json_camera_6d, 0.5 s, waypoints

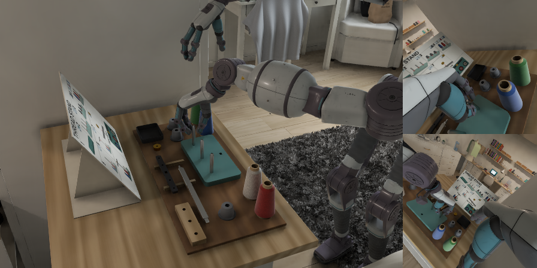R 17 -291 1411, 0 84 54, -81 32 -48, 119, tips 21 -13 152, 30 130 154, 6 130 155. L -24 -19 1340, 0 84 54, 98 9 -15, 13, tips 22 -41 153, 34 -74 155, 9 -74 154. Camera 807, 0 -84 -54
{"right": {"position": [0.017, -0.291, 1.411], "rotation": [0.580, 0.441, -0.685, -0.815, 0.318, -0.485], "gripper": 0.119, "thumb": [0.021, -0.013, 0.152], "index": [0.030, 0.130, 0.154], "middle": [0.006, 0.130, 0.155]}, "left": {"position": [-0.024, -0.019, 1.340], "rotation": [0.174, -0.533, 0.828, 0.985, 0.093, -0.148], "gripper": 0.013, "thumb": [0.022, -0.041, 0.153], "index": [0.034, -0.074, 0.155], "middle": [0.009, -0.074, 0.154]}}

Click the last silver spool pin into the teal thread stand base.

{"right": {"position": [0.017, -0.291, 1.411], "rotation": [0.579, 0.441, -0.686, -0.815, 0.318, -0.484], "gripper": 0.119, "thumb": [0.021, -0.013, 0.152], "index": [0.030, 0.130, 0.154], "middle": [0.006, 0.130, 0.155]}, "left": {"position": [-0.030, -0.043, 1.326], "rotation": [0.174, -0.533, 0.828, 0.985, 0.093, -0.148], "gripper": 0.019, "thumb": [0.022, -0.038, 0.153], "index": [0.034, -0.078, 0.155], "middle": [0.009, -0.078, 0.155]}}
